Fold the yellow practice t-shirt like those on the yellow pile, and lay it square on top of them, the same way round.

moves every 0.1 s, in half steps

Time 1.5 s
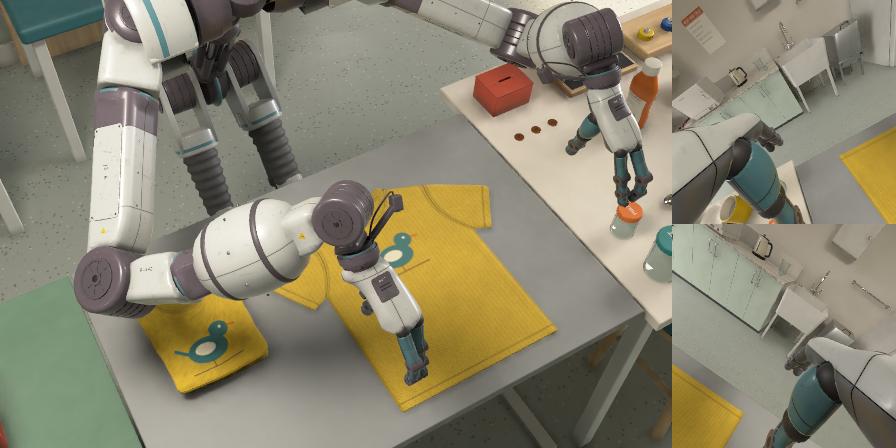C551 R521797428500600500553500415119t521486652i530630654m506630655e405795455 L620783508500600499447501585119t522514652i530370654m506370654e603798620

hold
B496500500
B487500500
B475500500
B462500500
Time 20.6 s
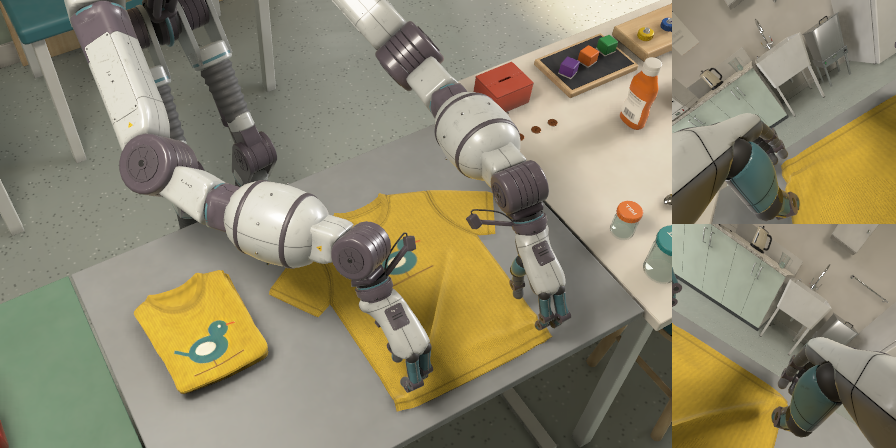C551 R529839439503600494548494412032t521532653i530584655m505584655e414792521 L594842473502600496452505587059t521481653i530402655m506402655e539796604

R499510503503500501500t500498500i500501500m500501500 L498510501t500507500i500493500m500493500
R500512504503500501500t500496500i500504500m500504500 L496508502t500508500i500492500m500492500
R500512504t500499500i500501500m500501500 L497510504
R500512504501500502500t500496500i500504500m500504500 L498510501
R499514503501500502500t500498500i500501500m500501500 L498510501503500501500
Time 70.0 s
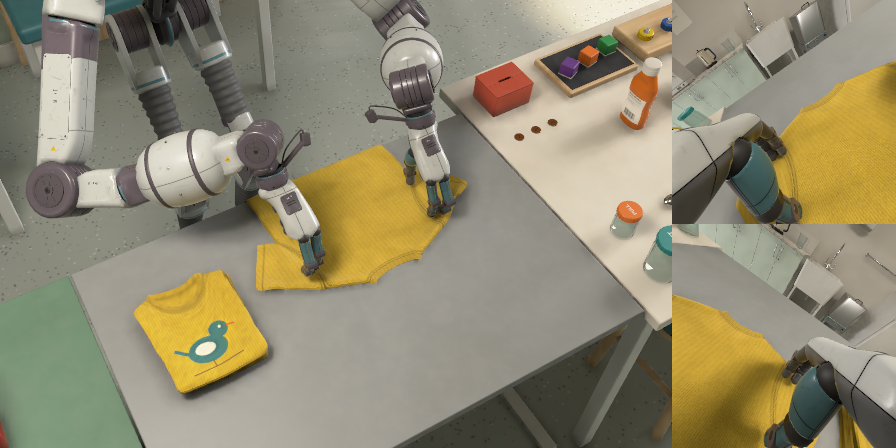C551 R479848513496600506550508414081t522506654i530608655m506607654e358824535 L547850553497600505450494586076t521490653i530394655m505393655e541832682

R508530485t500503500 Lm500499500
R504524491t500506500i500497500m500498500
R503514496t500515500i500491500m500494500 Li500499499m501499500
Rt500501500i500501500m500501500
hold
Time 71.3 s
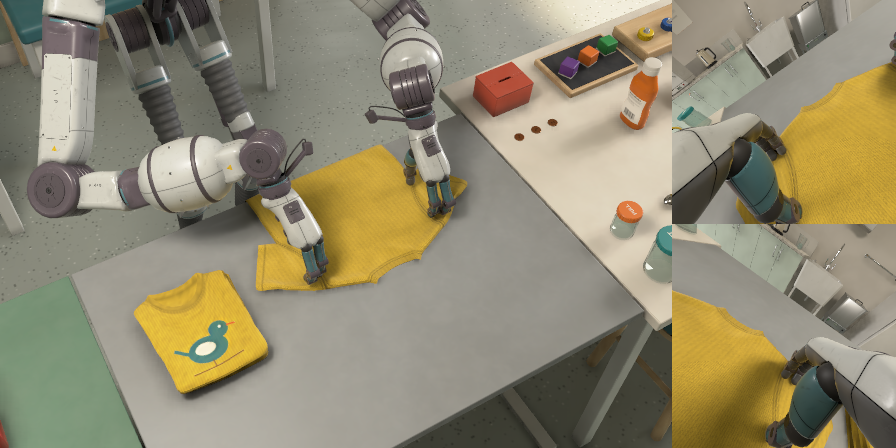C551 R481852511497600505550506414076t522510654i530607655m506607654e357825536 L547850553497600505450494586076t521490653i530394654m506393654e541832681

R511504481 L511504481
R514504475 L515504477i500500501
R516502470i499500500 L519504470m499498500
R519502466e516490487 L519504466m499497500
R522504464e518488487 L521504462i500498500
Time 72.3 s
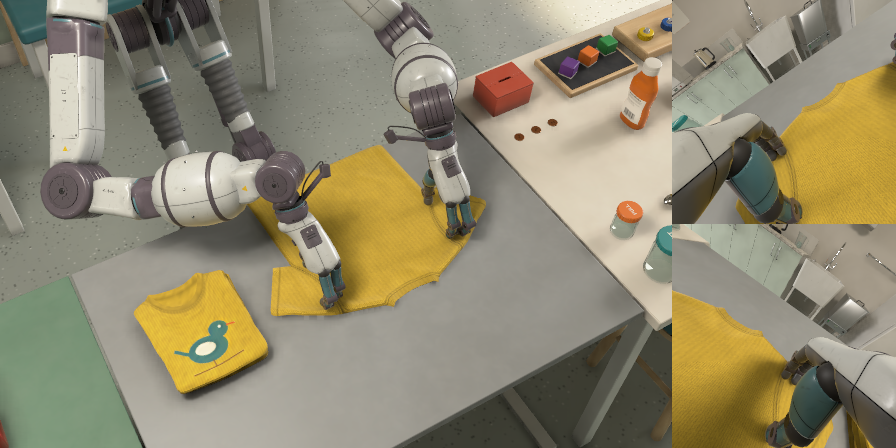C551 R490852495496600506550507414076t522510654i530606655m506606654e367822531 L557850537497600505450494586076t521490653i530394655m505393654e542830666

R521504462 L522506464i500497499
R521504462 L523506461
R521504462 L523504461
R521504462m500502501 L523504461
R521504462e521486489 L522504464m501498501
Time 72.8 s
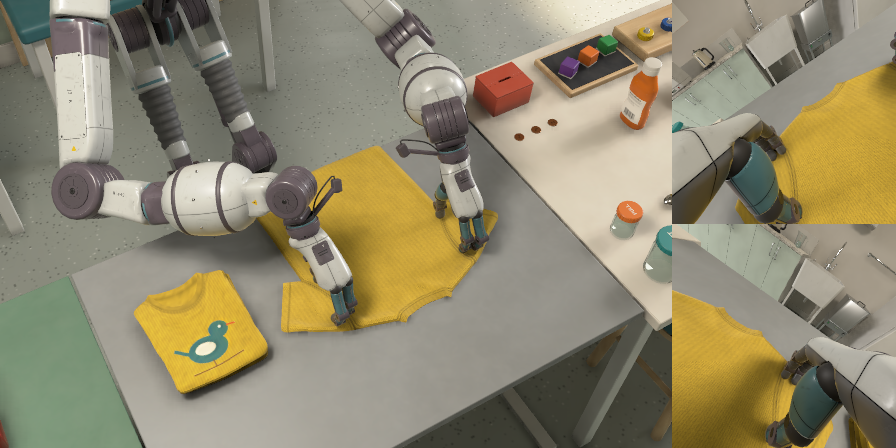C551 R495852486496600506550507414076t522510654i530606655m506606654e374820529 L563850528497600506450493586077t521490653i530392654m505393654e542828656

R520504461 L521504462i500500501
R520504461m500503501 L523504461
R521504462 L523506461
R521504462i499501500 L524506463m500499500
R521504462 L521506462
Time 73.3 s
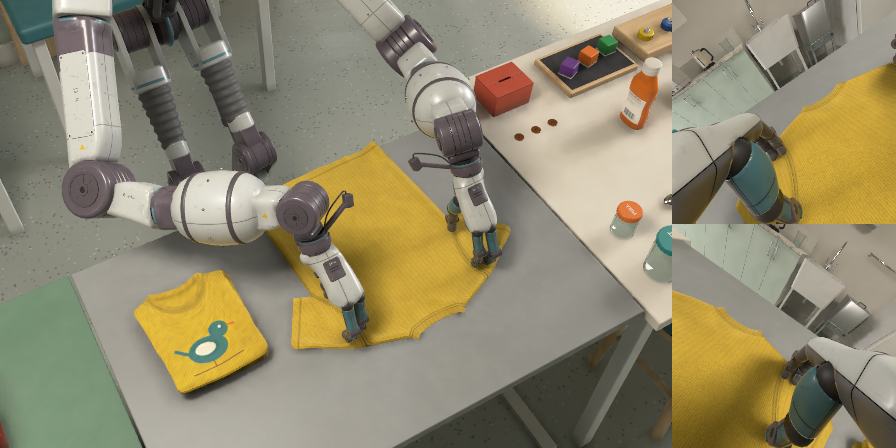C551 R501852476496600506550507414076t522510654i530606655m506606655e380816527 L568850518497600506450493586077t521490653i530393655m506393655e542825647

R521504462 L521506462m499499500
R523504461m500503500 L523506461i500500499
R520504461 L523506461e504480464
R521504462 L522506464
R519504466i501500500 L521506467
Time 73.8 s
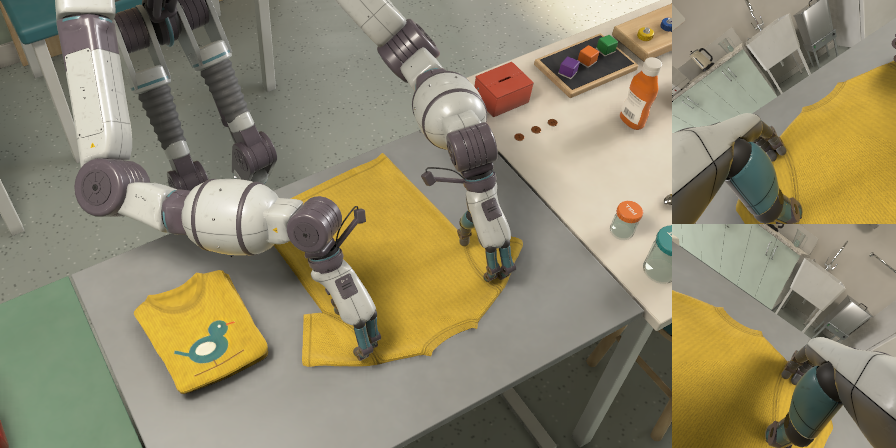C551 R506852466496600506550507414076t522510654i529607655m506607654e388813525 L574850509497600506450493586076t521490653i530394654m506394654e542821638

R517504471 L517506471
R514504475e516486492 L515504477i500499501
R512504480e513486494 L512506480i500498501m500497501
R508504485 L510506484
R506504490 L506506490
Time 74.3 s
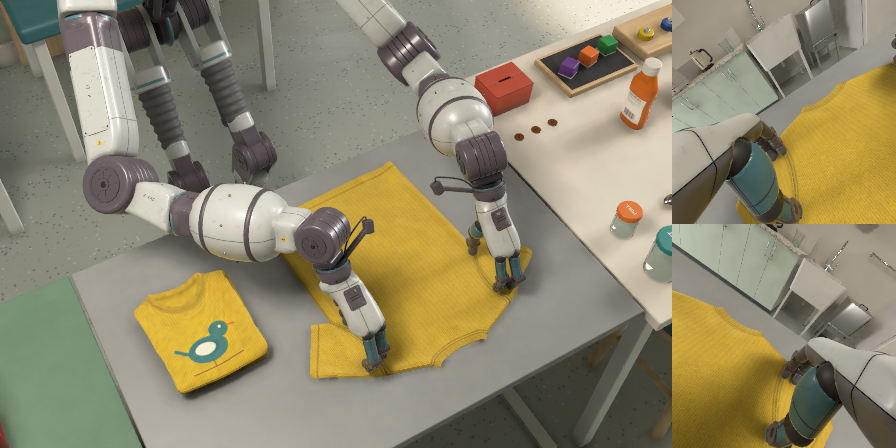C551 R510852461496600506550507414077t522510654i530606655m506607654e393809524 L577850503497600505450494586076t521490653i530394655m506393655e542818632

R504504494 L504506496
hold
Ri499500500m500501501
hold
R499502498m499500500 Li500498500m500499500
R499498498500496500500 L502502499502502499500t500497500i500501500m500501500
R496494497500494500500 L503496501500506500500t500500499i500499500
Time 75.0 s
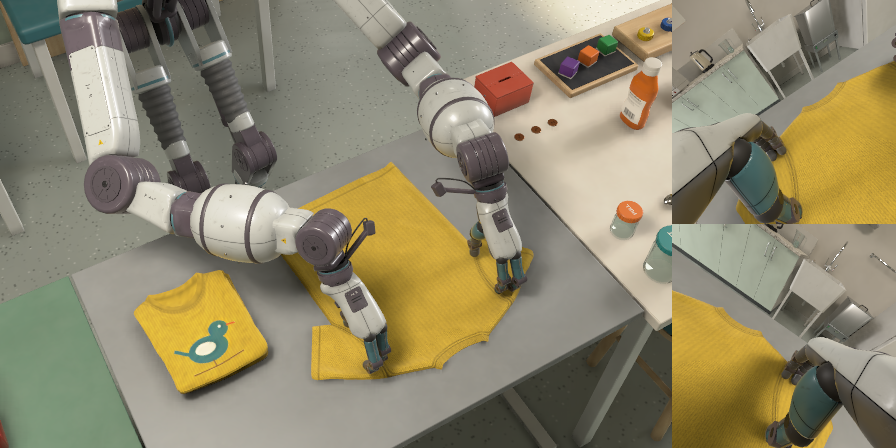C551 R510852460496600505551506414076t522510654i529607655m505607655e393809524 L578850502497600505451494587076t521490653i530393655m506394655e542818631

R496486497499492498500 L504488503500508500500t500501500i500501500m501500500
R496480497499488498500m501500500 L504482504497512499500t500501500m500501500
R496476497497484499500t500504500i500497500m501498500 L504476503497514499500
R494478496496484497500t500501500i501499500 L506480504497518499500t500499500
R494486496498482496500t500504500i500497500 L508484503497520499500t500497500
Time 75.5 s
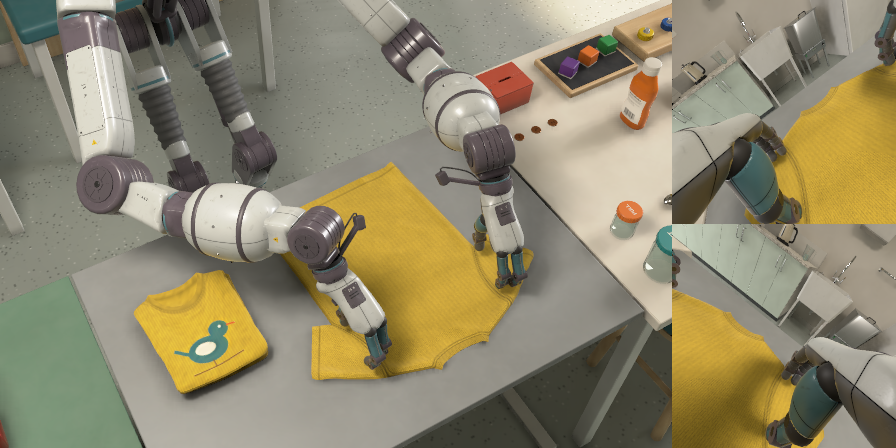C551 R509847459497600503560504420073t522512654i530605655m506605655e389808522 L579846503499600504461496592075t521490653i530394655m506395655e544816633

R493494495499480498500t500499500i501500500 L507492505498520501500t500499500i500499500
R493496495499478498500 L506496504498520501500t500499500
R493496495499476498500 L509498504498522501500t500495500i500503500m500502500
R490498494499476498500 L509498504498524501500t500499500i500501500m500501500
R490498494499474498500i499500500 L509496504498526501500t500498500i500499500m500501500
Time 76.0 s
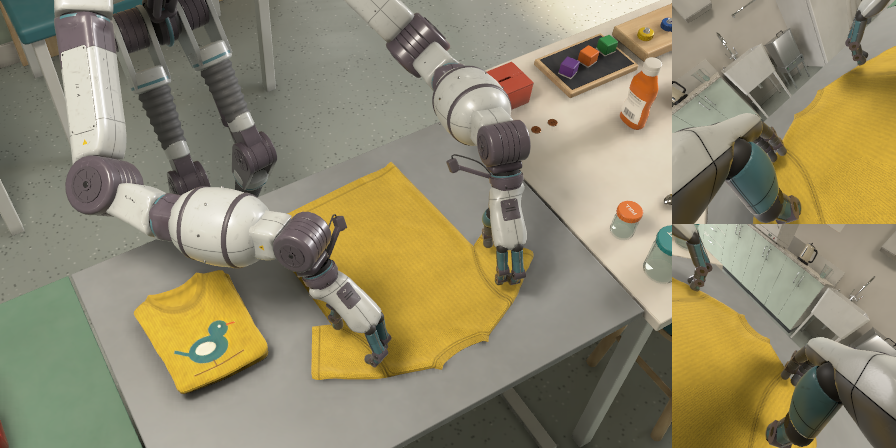C551 R507845458498600501575502434073t522511654i530605655m506605655e385806521 L581844504500600502480498598070t521486653i530395655m506396655e547813635

R490498494499472498500t500505500i499497500m500498500 L509498504498526501500t500502500i500501500
R492498493501472497500t500501500i500499500 L511498504498526501500t500501500
R489498492501470497500t500504500i500497500 L512500505498526501500
R489500492499470498500t500499500i500500499 L510498506498528501500m500501500
R489498492499470498500i500501500 L510498506498530501500i500501500
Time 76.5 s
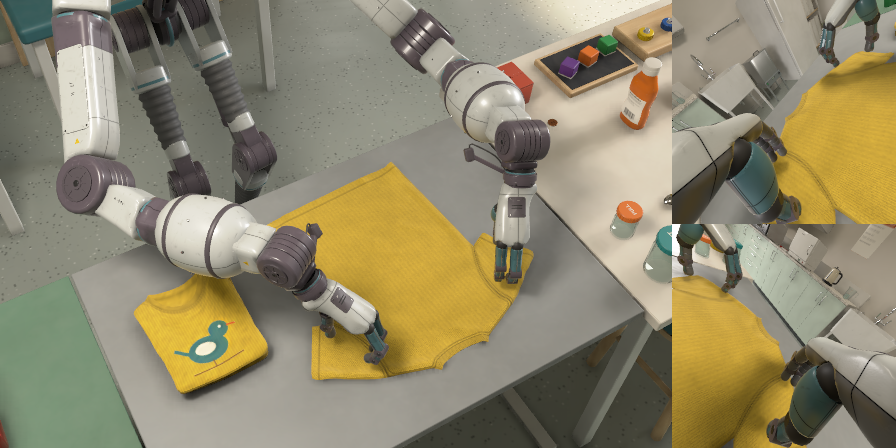C551 R505845456500600499590500456068t522514654i530602654m506603655e382804519 L584844505500600501504499600071t521487653i530396655m506396655e550810634

R490498494501468497500i500501500 L512498505498530501500i500502500
R489498492502468499500 L512500505498528501500t500497500i500501500m500501500
R489500492500468500500t500501500i500499500 L510500506498528501500t500499500i500499500
R492500493499468498500t500505500i500497500m500498500 L509498504498530501500i500501500
R490500494501468497500t500500499i500499500m500499500 L510500506499530503500
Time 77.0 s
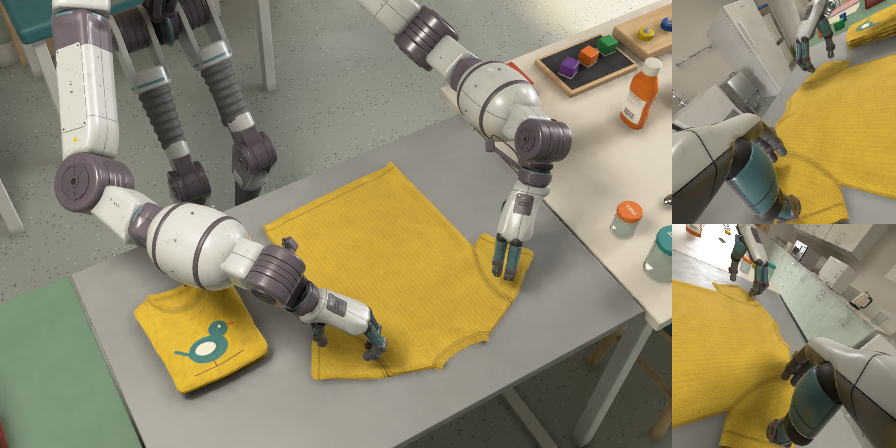C551 R502845454501600499599499484068t522515654i530602655m506603655e382801517 L586843506500600499531501595068t521486653i530397655m506397655e551806631

R490500494502470499500t500499500 L509500504501530502500
R491498491500470500500e515478490 L511498504500528500500
R492500493500470500500 L508500503500528500500
R490500494502470499500t500501500m500499500 L509500504501528502500m500501500
R491500496502472499500 L507500505501528502500
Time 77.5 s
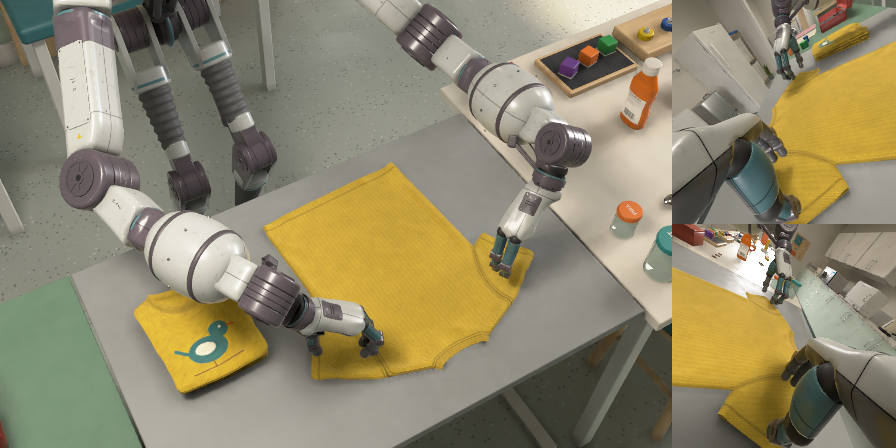C551 R500845452502600500599498512068t522514654i530602655m506602655e387797515 L589843508499600498555502584068t521486653i530398655m506398655e552799624

R492498493500472500500 L509498504500526500500
R493500495501474502500 L507500505500524500500
R496500496501474502500 L506498504500524500500
R494500496501476502500 L506500504502524499500
R494504496500476500500 L506502504503524501500
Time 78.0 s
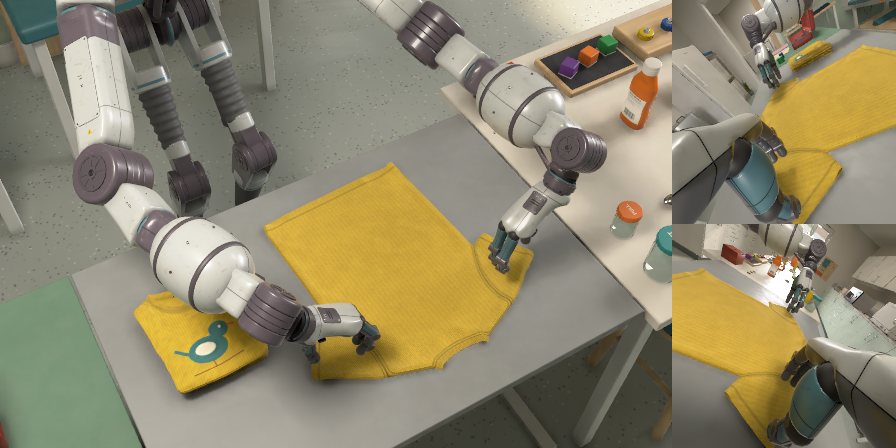C551 R498845451502600501594497535067t522514653i530602655m506601655e394792514 L590843509499600498573503569067t521486653i530398655m506398655e551791616

R493506495500476500500 L506506504503524501500
R496512496499478503500 L505510502500522500500
R498516496499482503500 L505516502502520499500
R497516499500486500500 L504518503502514499500
R498518501500492500500 L501514502502508499500
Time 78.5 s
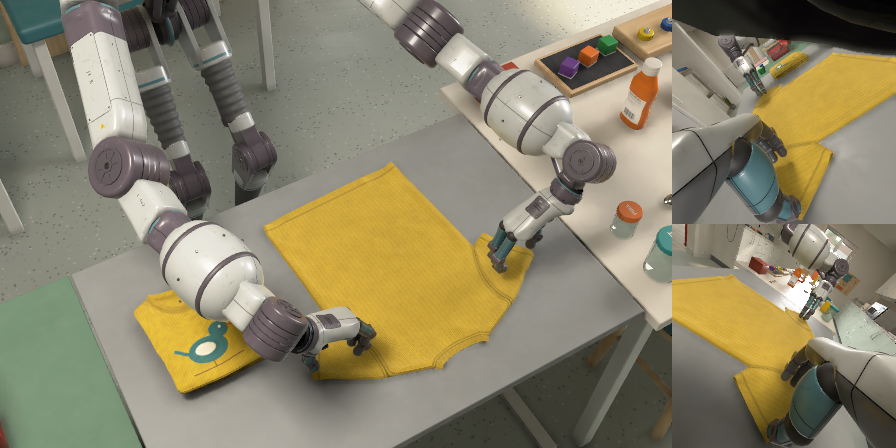C551 R497848450502600501586497552067t522514653i530602654m506601655e402788515 L592846509498600499584503554067t521486653i530398655m506398655e548781605

R500516500 L500516500
R500514500 L499512498
R499514498 L500514500
R500514500 L500514500
R500510500 L500510500
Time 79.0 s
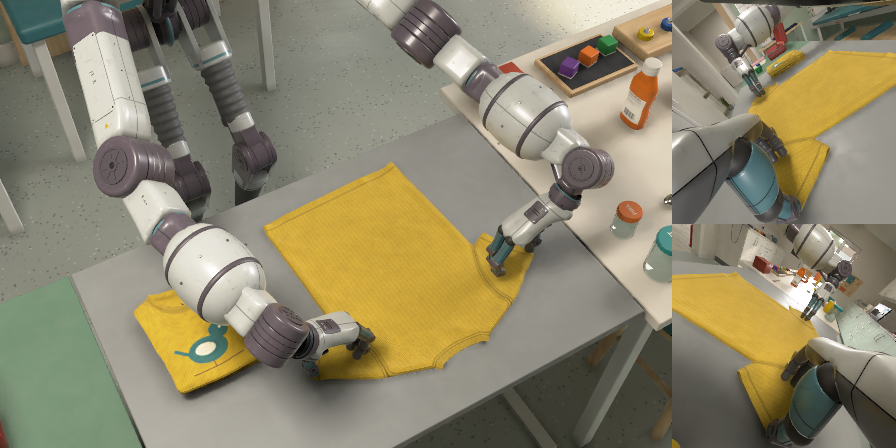C551 R497851450502600501585498553067t522514653i530602654m506601655e404788515 L592850510498600499585502553067t521486653i530398655m506398655e547779602

R500508500 L500508500
R500506500 L500506500
hold
Lt500499500
hold
hold
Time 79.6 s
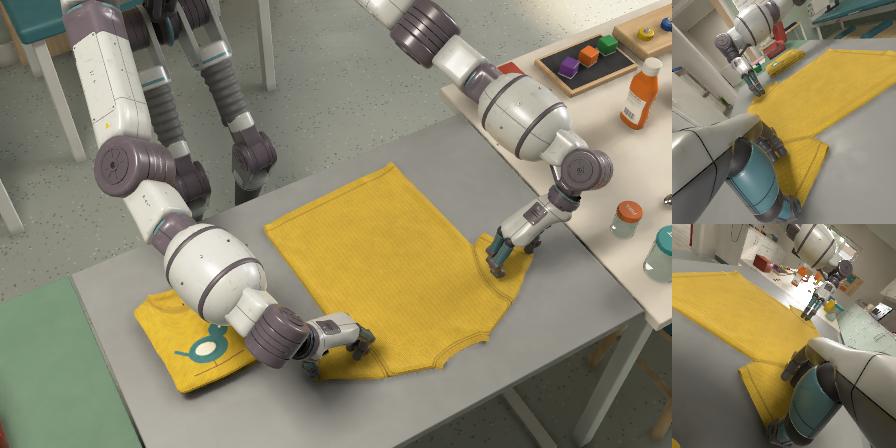C551 R496852450502600501585498553067t521515653i530602654m506601655e404788516 L592851510498600499585502553067t521486653i530398655m506398655e546778601

Lt500497500i500502500m500502500
L499504498t500494500i500503500
L496504497t501482499i500511499m500506499
L496504496t502470495i500518497m500511498
L496504497t502467492i500521496m500513497
Rt499499500 L496504497t501480495m500512498
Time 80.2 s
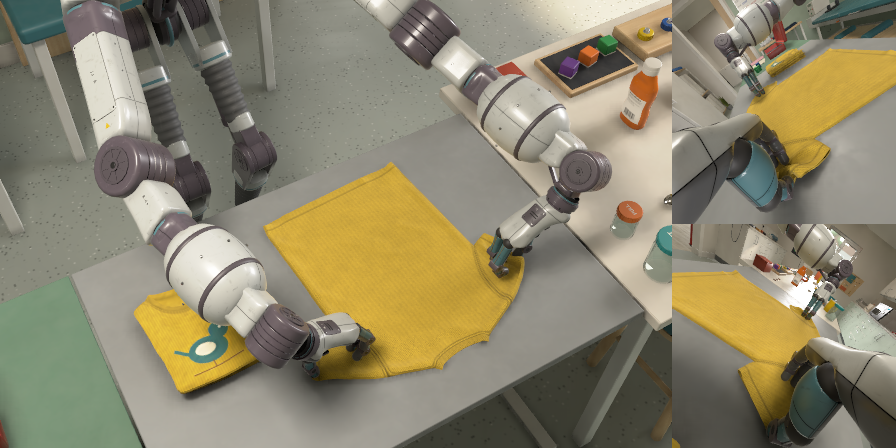C551 R496852450502600501585498553067t522515653i530602654m506601655e404788515 L591851509498600499585502553017t523453648i530420652m506412652e546779601

L496502497t500496500i500506500m500508500
L496500497t499505503i500500501m500504501
L496500497t499510504i500496502m500499501
L496500497t499513504i500494502m500498501
L496502496t499517503i500490502m500494501
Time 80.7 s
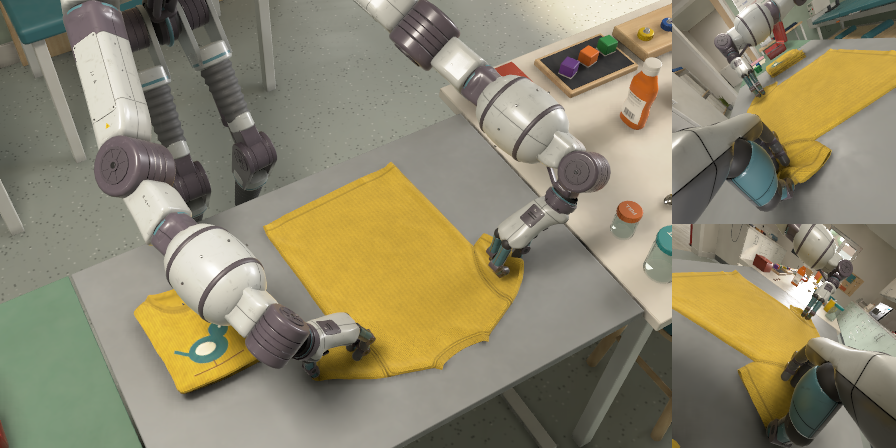C551 R496852450502600501585498553067t521514653i530602654m506601655e404788515 L590851508498600499585502553025t522462652i530418654m506415653e546780602

L496502497t499511502i500495501m500499501
L496502497t499510502i500496501m500498501
L497504499t500505501i500501500m500501500
L496504497m500501500
L496506497t500498500
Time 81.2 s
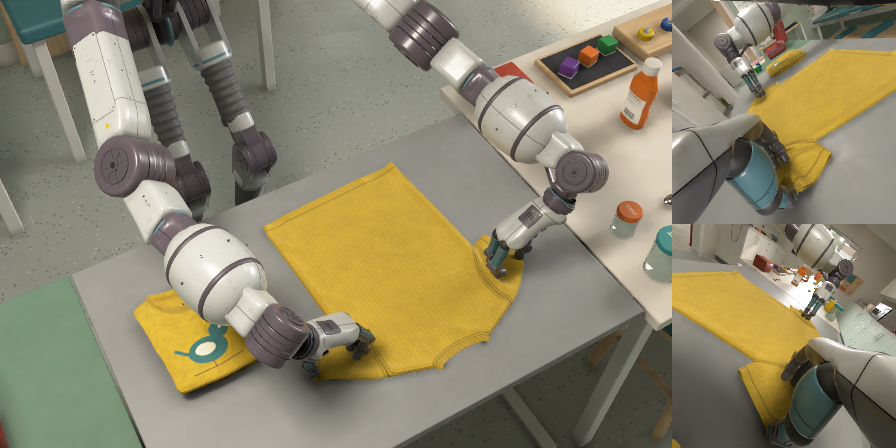C551 R496852450502600501585498553067t521514653i530602654m506601655e404788516 L589851508498600499585502553038t521472653i530414654m506414654e546781602

L496506497t501495499i500502500
Rt500500499 L496506497t502483497i500508498m500503499
L496504497t503473493i500515496m500507498
L496504496t503470490i500518494m500510497
L496502497t502479492i500514496m500509498
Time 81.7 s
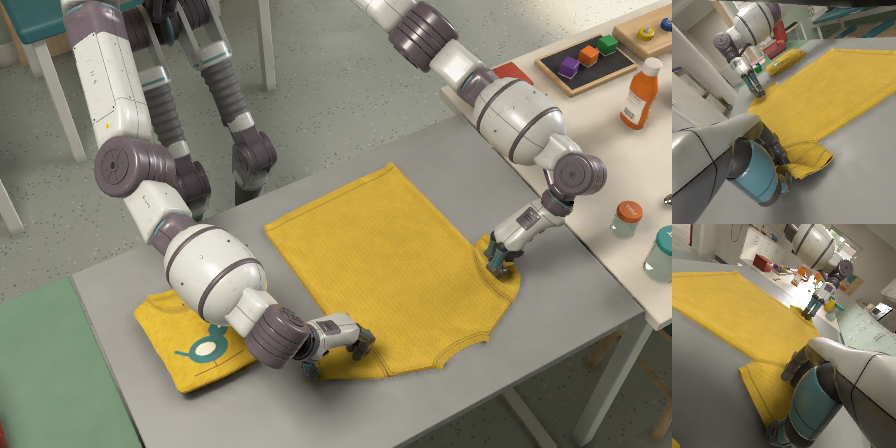C551 R496852450502600501585498553067t521514652i530602655m506601655e404788515 L588852507498600499585502553002t523448648i530427651m506423652e546782602

Rt500500501 L496500497t501487495i500510497m500507498
L496500497t501487495i499512497
L496500497t502485495i499513496m500504500
L496502497i500515495m500504500
L496502497t502484494m500504500
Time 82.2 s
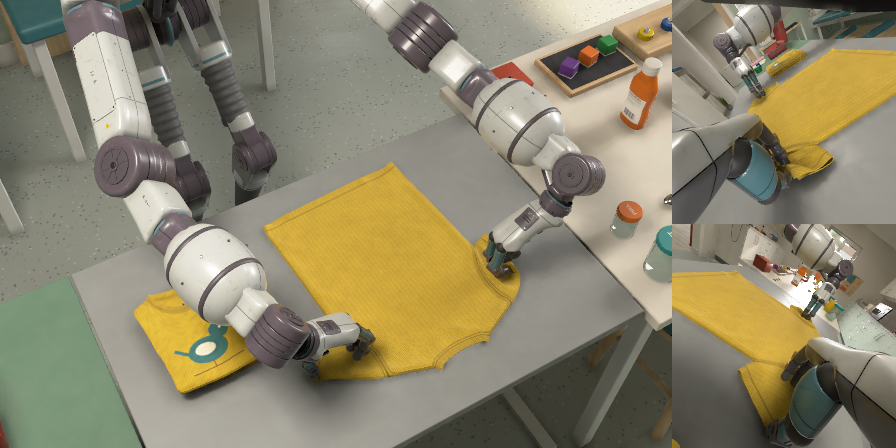C551 R496852450502600501585498553067t521514653i530602654m506601655e404788515 L587851507498600499585502553000t523446649i530427653m506429651e545782602

Lt502484494i500516495m500504499
L496500497t501483493i499517494m501504499
L496500497t502482493i499518494m501505499
L496502497t502481492
Rt499500500 L496502497t502480491i499519493m500505498
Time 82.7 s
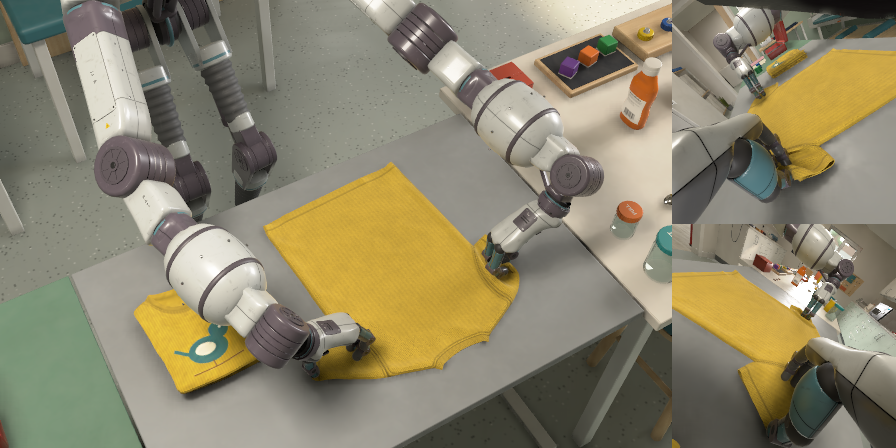C551 R496852450502600501585498553067t521515653i530602655m506601655e404788515 L586851506498600499585502553000t524447650i531427654m506431652e545783603

L496502496t501479491i498520493m500506498
L496502497
L496502497t502478490i498520492
Lt502477490i499521492m500506498
hold
hold
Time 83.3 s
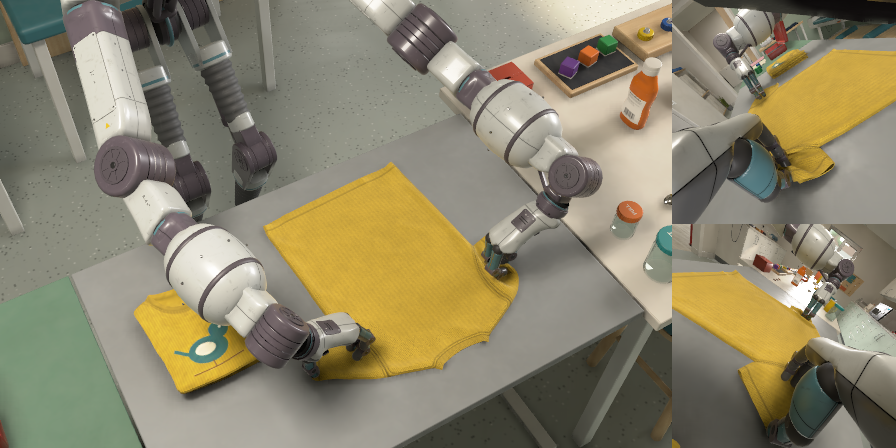C551 R496852450502600501585498553067t521515653i530602655m506601655e404788516 L585851505498600499585502553000t523448651i530428655m506433653e545784603

Lt503475489i500522491m501506497
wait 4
L500500500
L500494500
L499486498
L496480496
L490474494
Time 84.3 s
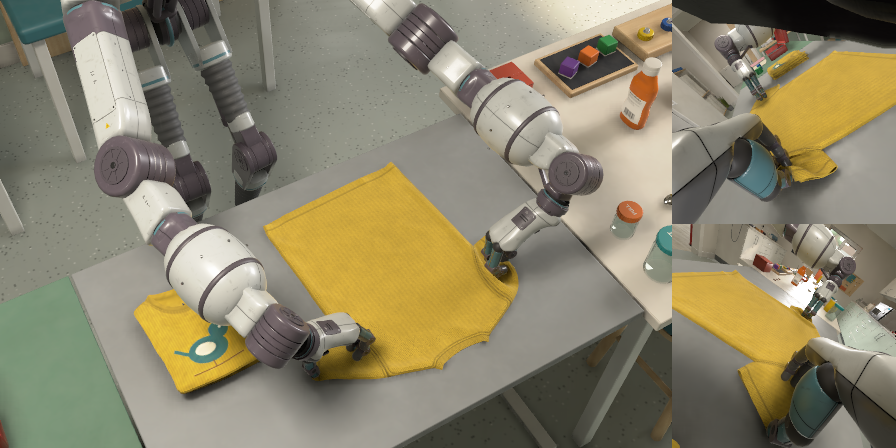C551 R496852450502600501585498553067t521515653i530602654m506601655e404788515 L585849505498600499585502553000t524447651i531428655m506433653e546784604

L487470491
L482466487
L476468483
L470470480e502502504
L466472477500500500500
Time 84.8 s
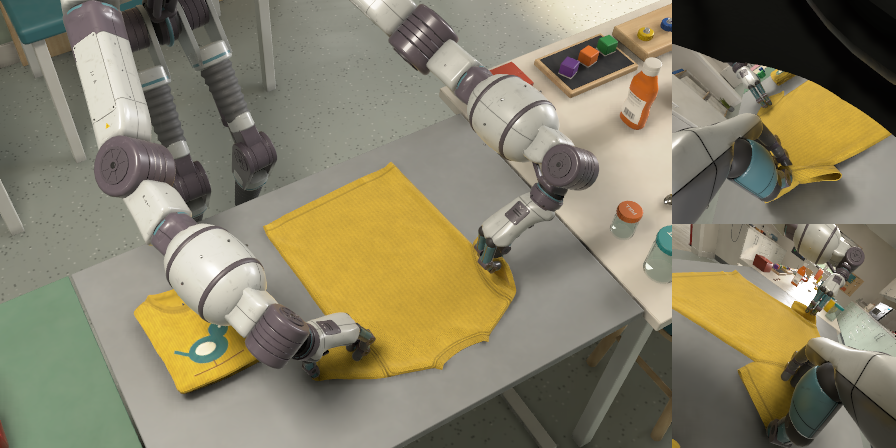C551 R496852450502600501585498553067t521515653i530602654m506601655e404788515 L579840502498600499585502553000t524447651i531428655m506433653e546786605

Rt500499500 L462474474
Rt500499500 L459478471500500500500
Rt501500500 L456484471
Rt500501500 L455488469
Rt500501500 L454494467500500500500
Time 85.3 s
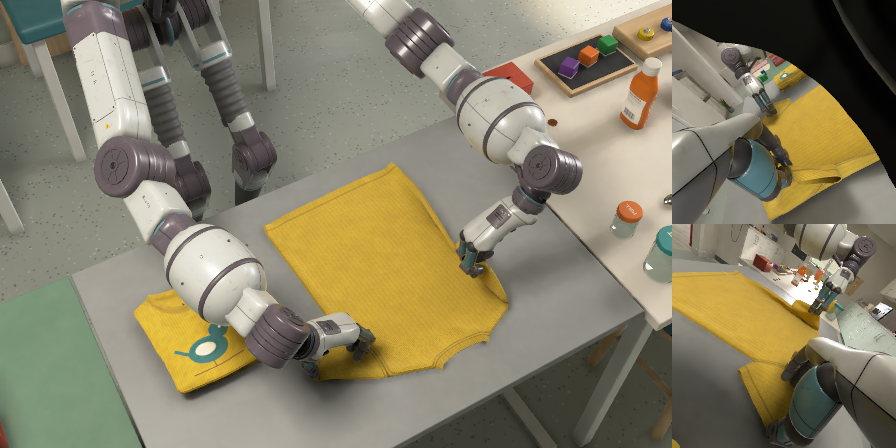C551 R496852450502600501585498553067t522515653i530602654m506601655e404788515 L569835494499600499585501553000t524447651i531428655m506433653e543787602

L455498469
Rt499500500 L456502471
L457508472
L462514474
L466520477501500497500
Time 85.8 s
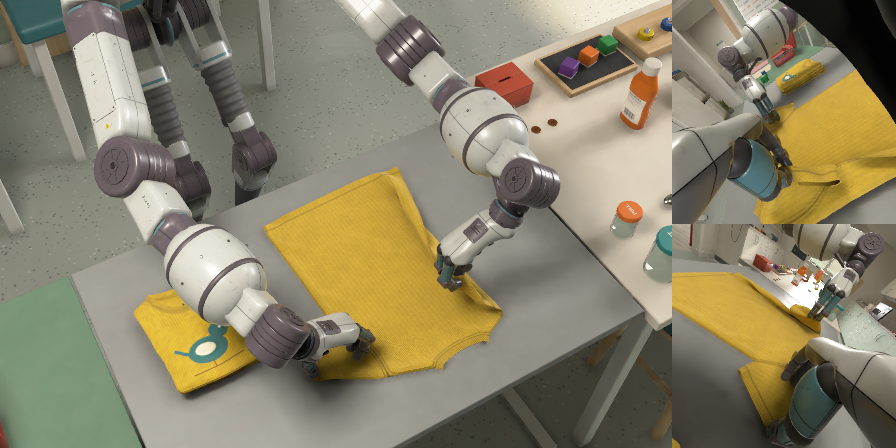C551 R496852450502600501585498553067t521515653i530602655m506601655e404788515 L557836487499600500585501553000t524447651i531428655m506433653e538788598

L470524481
L474526484
L480526488
L487524488
L493522495
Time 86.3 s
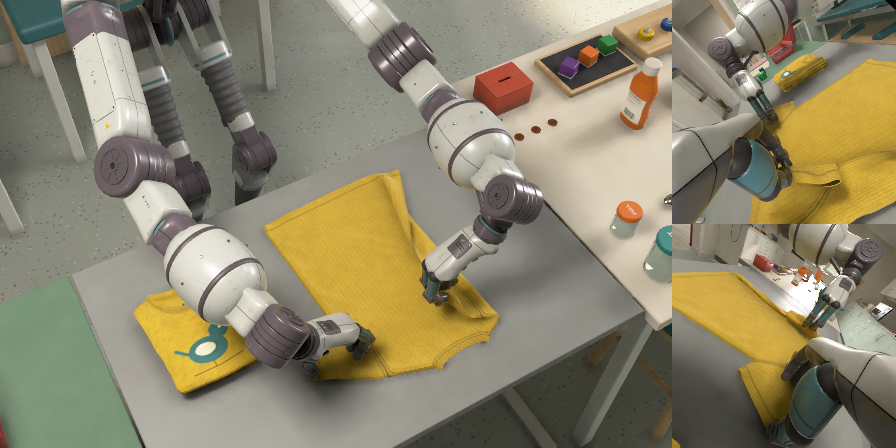C551 R496852450502600501585498553067t521515653i530602655m506601655e404788515 L551842483500600500585500553000t524447651i531428655m506433653e534790595

L496520497
L499516498
L499510498
L499506498
hold
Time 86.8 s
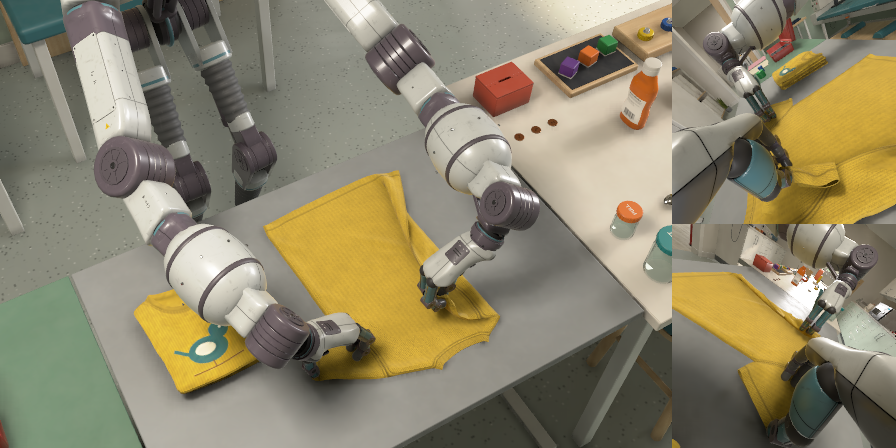C551 R496852450502600501585498553067t521515653i530602655m506601655e404788515 L551846482500600500585500553000t524447651i531428655m506433653e533790594

hold
Rt500499500
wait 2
L496502497
L494502496
Rt500500501 L490504494
L487504493
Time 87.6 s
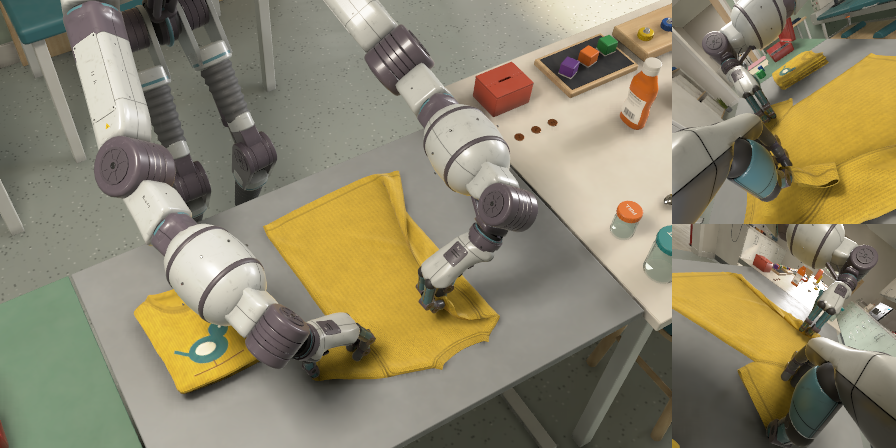C551 R497852450502600501585498553067t521514653i530602655m506601655e404788515 L550846482500600500585500553000t524447651i531428655m506433653e533791594

L485506492
L487506491
Rt500500499 L487506491
L487504493
L490504494
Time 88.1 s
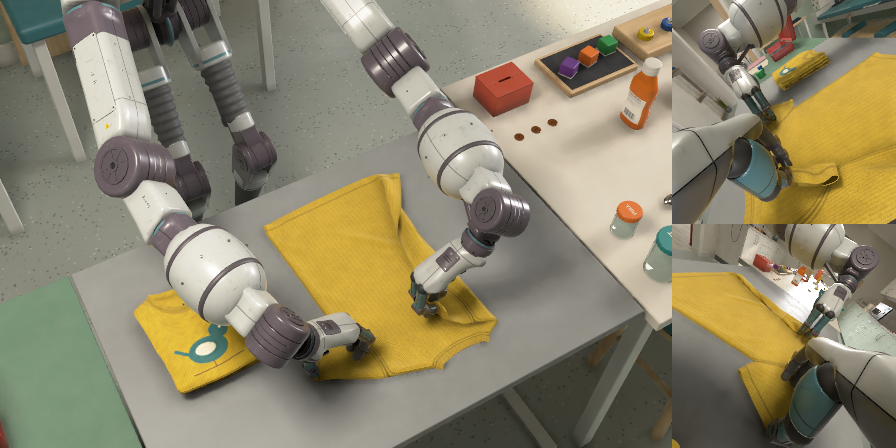C551 R496852450502600501585498553067t522515653i530602655m506601655e404788515 L546847480500600500585500553000t524447651i531428655m506433653e531791593

L493502495
L496502496t501483493i498516493m500503498
L496502496t499497499i499507497m500499500
L494500496t498511502i499497500m500492502
L494500496t498510502i500499500m500495502
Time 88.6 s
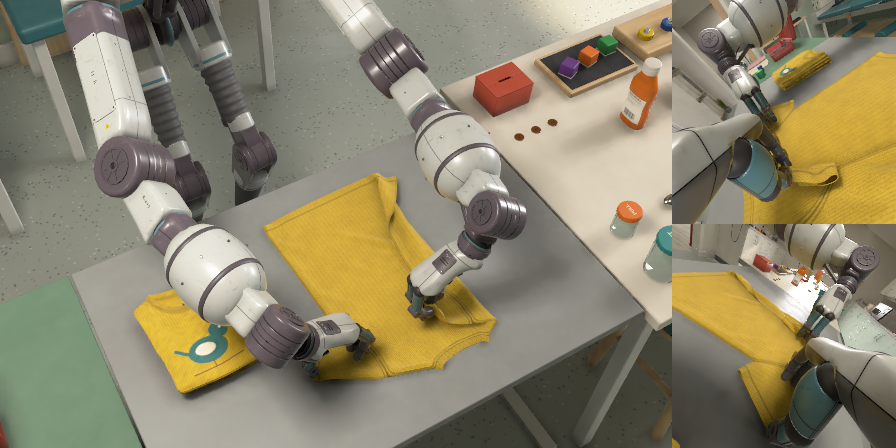C551 R496852450502600501585498553067t522515653i530602655m506601655e404788515 L545847479500600500585500553000t523450651i530428654m506430653e530791592

Rt499500500 L496500497t498513502i500495500m499492501
L496500497t499505501i500498500m500498500
L496500496t500505500i500495500m500496500
L494502496t501501500i500498500m500499500
L496502496t501504500i500495500m500495500
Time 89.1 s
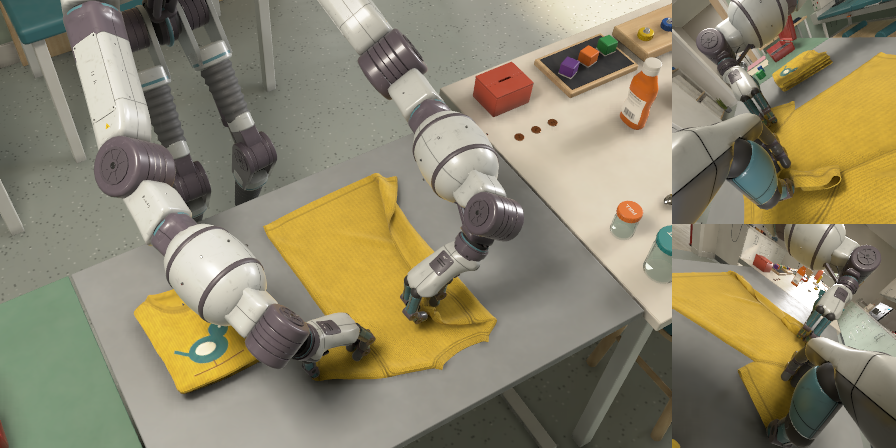C551 R496852450502600501585498553067t521515653i530602655m506601655e404788515 L543847478500600500585500553019t521462653i530422654m506423654e529791591

L496502497t500502500i500498500m500498500
L496500496t500505500i500496500m500495500
L496500496t500502500i500499500m500498500
Rt500500501 L496500496t500504500i500496500m500495500
L496500497t500502500i500498500m500498500
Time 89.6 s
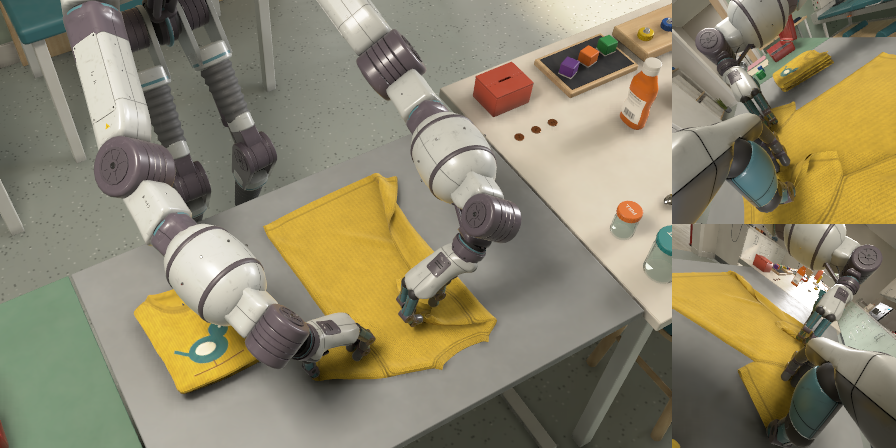C551 R496852450502600501585498553067t521515653i530602655m506601655e404788515 L542847477500600500585500553028t521466653i530418654m506417654e528791591

L495500498t500505500i500495500m500496500
L494502496t500502500i500498500m500499500
L496502496t500504500i500496500m500496500
L496500496t500507500i500494500m500493500
Rt499500499 Lt500508500i500493500m500493500
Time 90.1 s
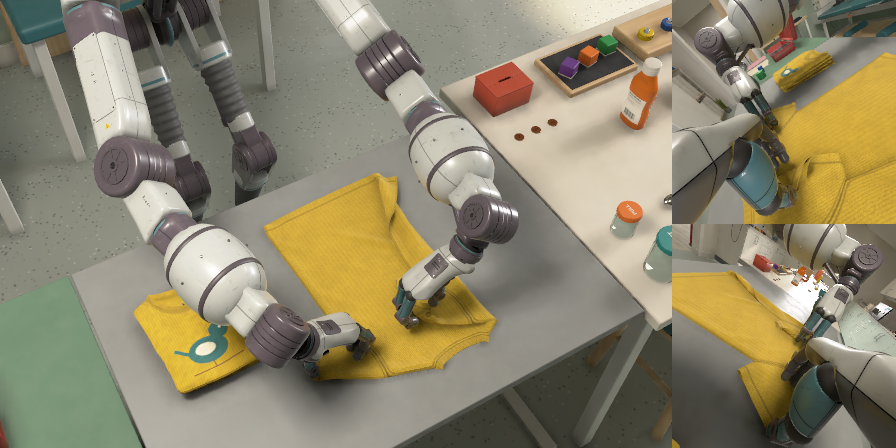C551 R496852450502600501585498553067t522515654i530602655m506601655e404788515 L541847476500600500585500553040t521472653i530412654m506411654e528791590

Lt500505500
Lm500498500
hold
hold
L496502496
L489502492
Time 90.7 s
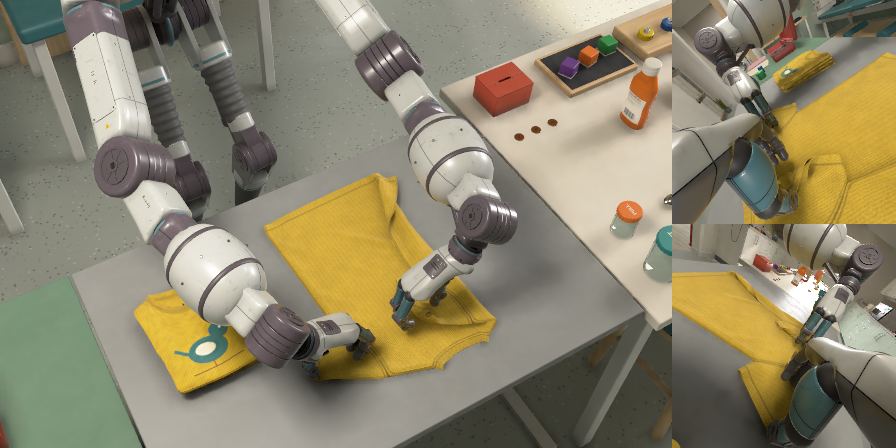C551 R496852450502600501585498553067t521514653i530602655m506601655e404788515 L540847476500600500585500553050t521477653i530407654m506407654e527791590

L483500488
L478500487
L474500484
L474500484
Rt500500501 L472494485
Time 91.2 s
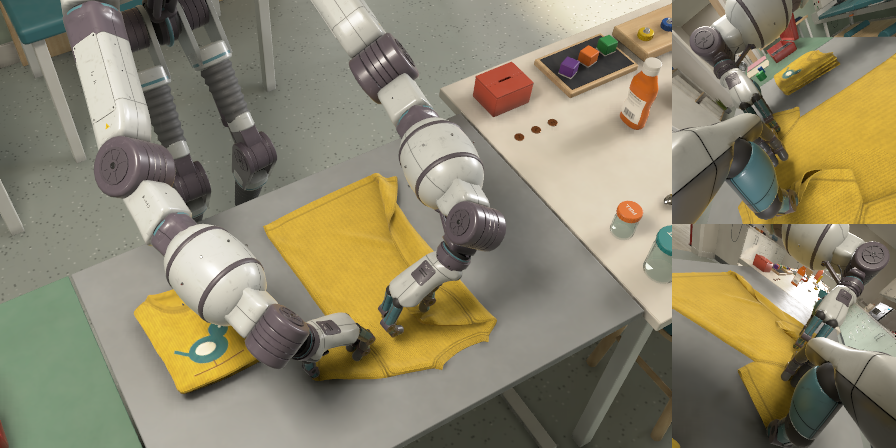C551 R496852450502600501585498553067t521514653i530602654m506601655e404788515 L534847472500600500585500553050t521477653i530407654m506407654e524790587

L471488488
L475480495e504502503
L479472504
L487468518
L495468534499500503500
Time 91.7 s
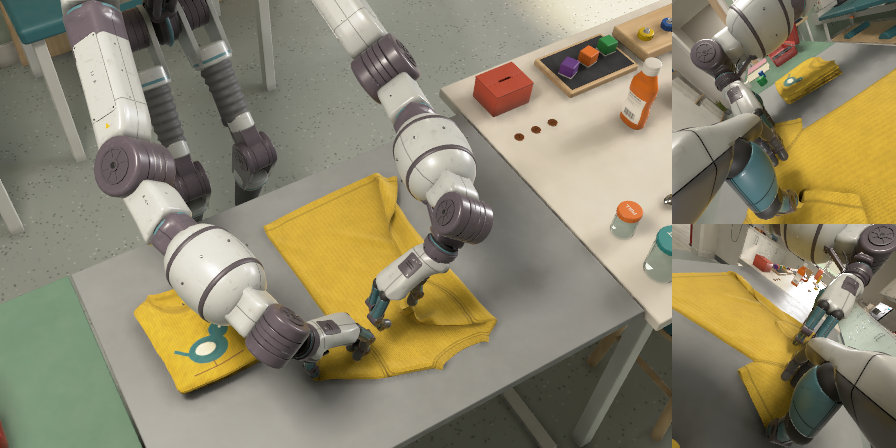C551 R496852450502600501585498553067t522515654i530602655m506601655e404788515 L528840473501600500585500553050t521477653i530407654m506407654e525793590

L506466555498500505500
Rt499499499 L510464573497500508500
L512466586497500508500
L514472589497500508500
L515482589499500507500
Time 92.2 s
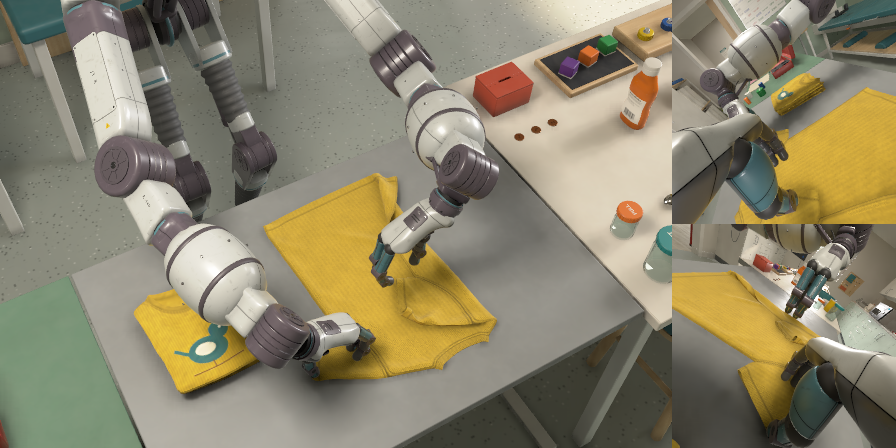C551 R496852450502600501585498553067t521514653i530602654m506601655e404788516 L530832493496600496584505553050t521477653i530407654m506407654e536806609

L515494587499500507500
L516500586499502507500
L517502588499502507500
L521502590497500508500
L520504593497500508500e527528589
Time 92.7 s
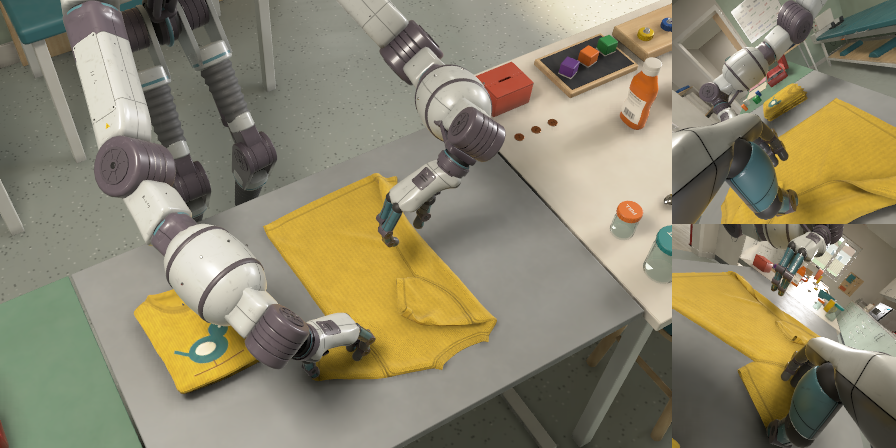C551 R496852450502600501585498553067t521514653i530602655m506601655e404788516 L534831516491599493584511553050t521477653i530407654m506407654e543816630

Rt500500501 L521504595500500509500
L523502594499500507500
L523502591497500508500
L522504588497500508500
L517504583499502507500
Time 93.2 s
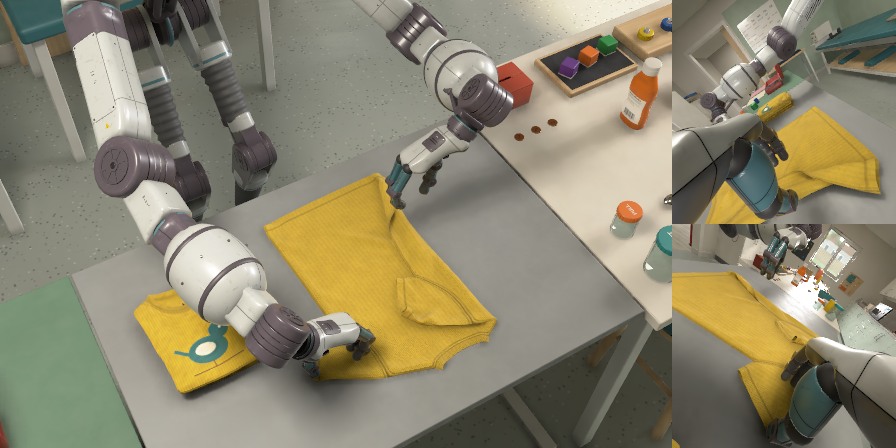C551 R497852450502600501585498553067t521515654i530602655m506601655e404788515 L539831540486598490583517553050t521477653i530407654m506407654e548821654

L516504577499502507500
L514504567499500507500
L510508560499500507500
Rt500500499 L505514551499500507500
L506520544498500505500
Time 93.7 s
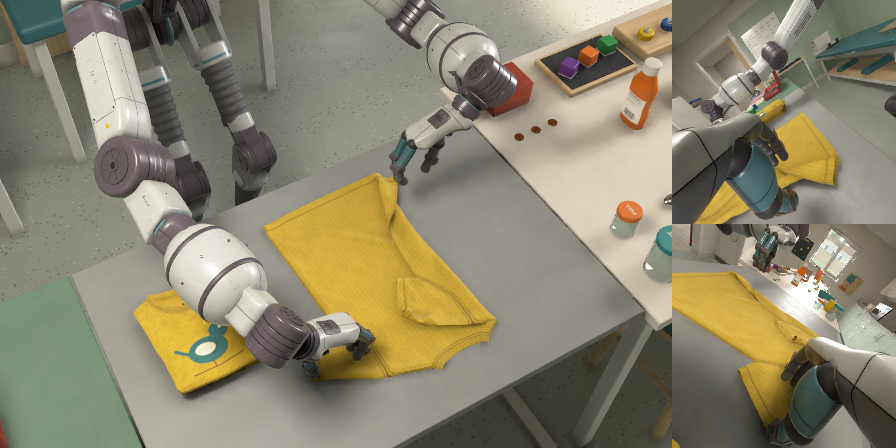C551 R496852450502600501585498553067t521515653i530602655m506601655e404788515 L541833556481597488582523552050t521477653i530407654m506407654e549824672

L504524534498500505500
L502522526
L503516519499500503500
L502510513499500503500
L501506506
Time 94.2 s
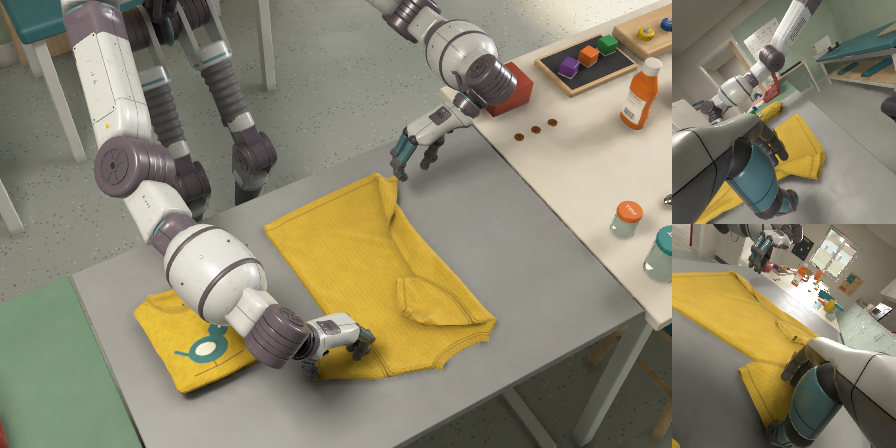C551 R496852450502600501585498553067t521514653i530602654m506601655e404788515 L541837562478597486582526552050t521477653i530407654m506407654e547826680

hold
Rt500501501
hold
L499502498500502500500t500502500i500498500m500499500
L493504499500506500500
L486506498501512497500m500499500
L475510499503518496500t500503500i500497500m500497500
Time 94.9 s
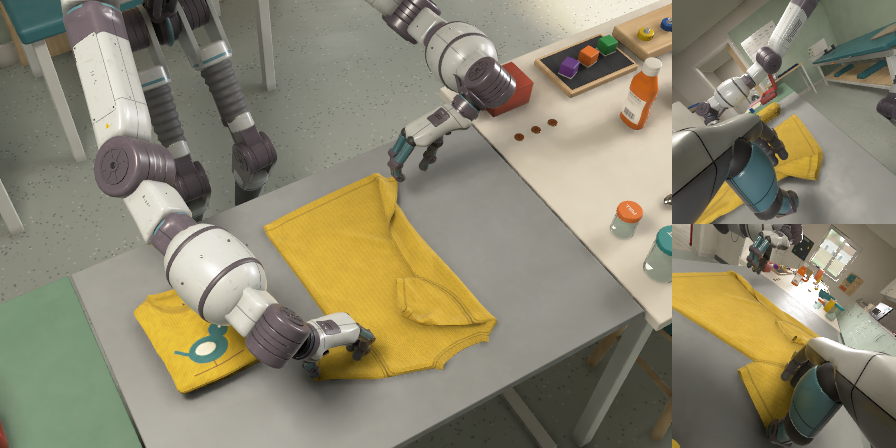C551 R496852450502600500585498553067t521515654i530602655m506601655e404788515 L540838562478597487584525548053t521479653i530405654m506406654e547826679

L470512499503524496500t501502500i500499500m500498500
L468516498502526495500t501505500i500496500m500495500
L468518498502526495500t500501500i500499500m500499500
L470518499503524496500t500504500i500496500m500496500
L474518497503520496500
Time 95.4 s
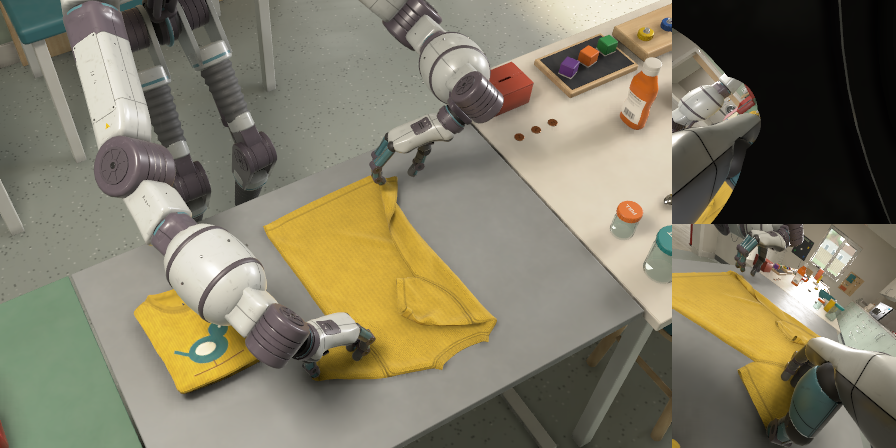C551 R496852450502600500585498553066t521515654i530602655m506601655e404788515 L532842562480598493594521529060t521482653i530402654m506401655e547826672

Rt500500499 L480520496503514496500
L484520499501512497500
L488518499501510497500
L488518499501508497500
L492516497
